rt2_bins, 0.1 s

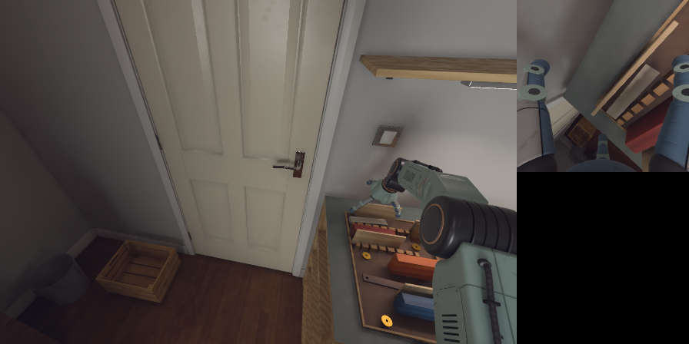R 758 -95 955, 40 4 -92, -91 -8 -40, 142, tips 0 -88 144, 88 51 136, -88 51 136. Base. Camera 55 229 1573, 78 18 -60, 22 -98 0

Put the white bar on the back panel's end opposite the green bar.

0 128 127 127 128 128 128 0 128 128 128 128 128 128 128 128 128 128 128 128
